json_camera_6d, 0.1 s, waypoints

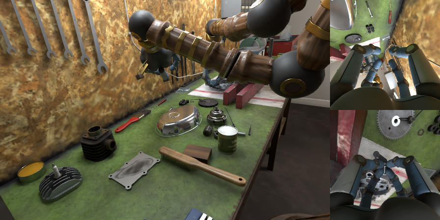R 267 -146 1024, 10 90 42, -53 -30 79, 13, tips 0 -18 172, 19 1 173, 0 15 172, -15 -2 172. L 0 -174 807, 23 25 94, -95 26 16, 38, tips 0 29 179, 29 0 179, 0 -29 179, -28 0 179. Camera 387, -10 -91 -41
{"right": {"position": [0.267, -0.146, 1.024], "rotation": [-0.840, 0.302, -0.450, -0.533, -0.304, 0.790], "gripper": 0.013, "thumb": [0.000, -0.018, 0.172], "index": [0.019, 0.001, 0.173], "middle": [0.000, 0.015, 0.172], "ring": [-0.015, -0.002, 0.172]}, "left": {"position": [0.000, -0.174, 0.807], "rotation": [0.206, 0.931, -0.302, -0.951, 0.263, 0.163], "gripper": 0.038, "thumb": [0.000, 0.029, 0.179], "index": [0.029, 0.000, 0.179], "middle": [0.000, -0.029, 0.179], "ring": [-0.028, 0.000, 0.179]}}

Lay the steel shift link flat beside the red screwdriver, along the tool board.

{"right": {"position": [0.267, -0.145, 1.025], "rotation": [-0.838, 0.302, -0.455, -0.537, -0.298, 0.789], "gripper": 0.000, "thumb": [0.000, -0.013, 0.169], "index": [0.004, -0.001, 0.164], "middle": [0.000, 0.004, 0.165], "ring": [-0.004, -0.001, 0.165]}, "left": {"position": [0.000, -0.174, 0.807], "rotation": [0.205, 0.931, -0.302, -0.951, 0.263, 0.163], "gripper": 0.038, "thumb": [0.000, 0.029, 0.179], "index": [0.029, 0.001, 0.178], "middle": [0.000, -0.029, 0.179], "ring": [-0.029, 0.000, 0.179]}}
